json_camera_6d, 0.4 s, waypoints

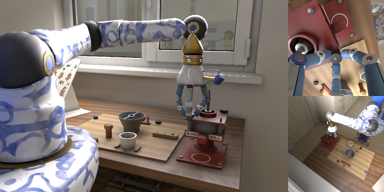R 143 52 737, -1 97 22, -98 4 -21, 24, tips 0 -20 145, 18 10 146, -17 10 146. Camera 352, 0 -97 -23
{"arm": {"position": [0.143, 0.052, 0.737], "rotation": [0.214, 0.221, -0.952, -0.977, 0.043, -0.210], "gripper": 0.024, "thumb": [0.000, -0.020, 0.145], "index": [0.018, 0.010, 0.146], "middle": [-0.017, 0.010, 0.146]}}

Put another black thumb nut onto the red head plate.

{"arm": {"position": [0.095, 0.034, 0.724], "rotation": [0.453, 0.204, -0.868, -0.892, 0.099, -0.442], "gripper": 0.032, "thumb": [0.000, -0.023, 0.146], "index": [0.021, 0.012, 0.146], "middle": [-0.021, 0.012, 0.146]}}
